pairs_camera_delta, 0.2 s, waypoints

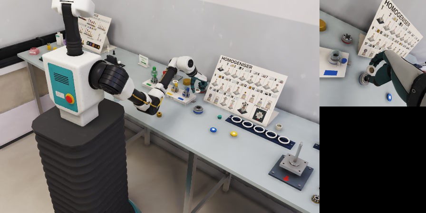R 222 -98 1770, -2 84 54, 90 -22 38, 31, tips 15 23 124, 24 68 125, 7 69 125, -10 40 62, -21 40 56. Base. Camera 1017, 2 -84 -55

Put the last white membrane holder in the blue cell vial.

position x=-30 y=-45 z=+48 rotation rx=+0.6 ry=-5.0 rz=-3.3 grip=-14 thumb thumb_x=+0 thumb_y=+4 thumb_z=-1 index index_x=+0 index_y=-2 index_z=+0 middle middle_x=+0 middle_y=-2 middle_z=-1 ring ring_x=+0 ring_y=+0 ring_z=+0 little little_x=+0 little_y=+0 little_z=+0 | base forward=+0 left=+0 turn_left=+0.0
